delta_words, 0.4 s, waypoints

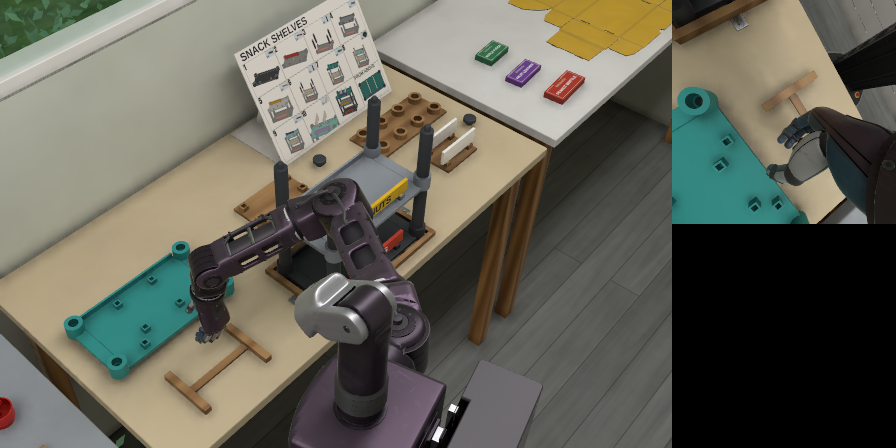R -262 1328 1048, -62 71 33, 62 71 -33, 31, tips 12 18 104, 17 61 106, 4 62 105, -10 62 102, -23 63 92. Base. Camera 1405, 0 71 70, 100 -1 0

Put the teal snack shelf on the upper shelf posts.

R left 26 down 38 away 24 tipnear 2 ccw 2 tipright 3 open 1t500500500i500500500m500500500r500500500l500500499
